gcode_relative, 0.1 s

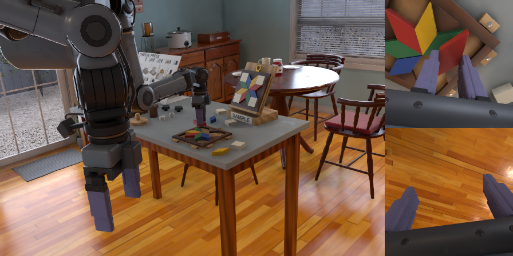R 356 -448 280, 0 0 -100, 0 100 0, 94. L 209 608 68, 0 1 -100, 8 100 1, 30. Base. Camera 646 -936 607, -28 90 -34, 96 28 -7

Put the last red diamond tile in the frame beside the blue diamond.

T2 G91 G1 X15.0 Y-11.2 Z-0.9 A0.0 B-0.1 C4.6 S0.0
